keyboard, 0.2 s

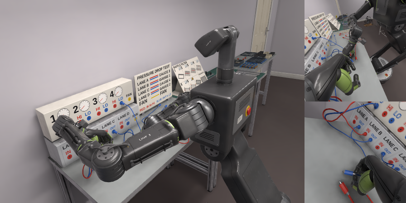R -133 723 906, -2 100 -5, -95 0 32, 0, tips 18 37 106, 19 57 108, 7 43 74, -10 40 67, -21 39 60. L -232 564 731, 39 89 -24, -52 0 -85, 5, tips 18 -33 106, 18 -62 108, 6 -44 74, -10 -40 66, -22 -39 59. Base. Camera 738, -3 42 91, 100 6 0

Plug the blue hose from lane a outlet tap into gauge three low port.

R> thumb 1 6 -2 index 1 -5 -2 middle 0 0 -3 ring 0 0 -3 little 1 0 -2
